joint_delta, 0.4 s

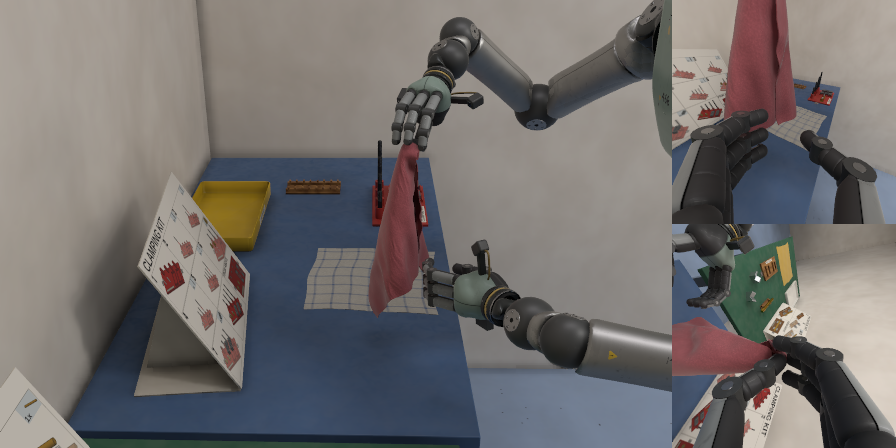R joints 36 38 -15 117 -71 0 66, 547 -56 1267, 32 87 -38, 13 36 92, 0, tips 0 -7 143, 23 -2 144, 0 9 148, -23 3 144. L joints -5 28 -17 110 -41 4 112, 482 21 1055, 46 -88 -14, -89 -46 -1, 35, tips 0 28 145, 23 -26 146, 0 -25 146, -23 -26 146. Torso joints 904. Base. Camera 589 1168 1699, 6 -90 -43, -100 -6 -2

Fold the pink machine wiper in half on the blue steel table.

Rt500507497i500500500m500489496r500500500 L544466471463502477491501t500500500i500500500m500500500r500500500 B500500500
